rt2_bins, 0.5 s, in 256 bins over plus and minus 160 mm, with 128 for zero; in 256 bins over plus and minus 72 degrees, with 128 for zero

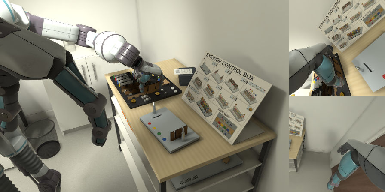R 591 -364 534, 0 0 -100, 100 0 0, 119, tips 21 -14 152, 30 130 154, 6 130 155. L 623 379 154, -13 23 -96, -82 -57 -3, 56, tips 21 -7 153, 22 -110 155, 9 -56 78. Base. Camera 769 -581 729, -16 82 -54, 99 14 -7

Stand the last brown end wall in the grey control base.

0 128 128 128 128 128 128 0 128 128 128 128 128 128 128 128 128 158 65 109 143 135 132 167 129 128 127 128 128 128 128 128 128 128 128 128
